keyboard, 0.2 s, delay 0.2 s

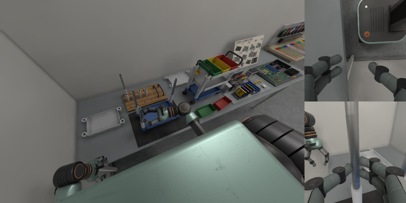R -54 532 259, -97 19 -12, -12 0 99, 8, tips 0 -13 144, 12 13 147, -12 12 146. L -272 692 18, 13 99 9, 28 5 -96, 46, tips 0 32 146, 12 -31 147, -12 -31 147. Base. Head -22 55. Camera 755, 0 82 57, 100 0 0

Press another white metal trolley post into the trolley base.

R> f5 w1 x8 L> x1
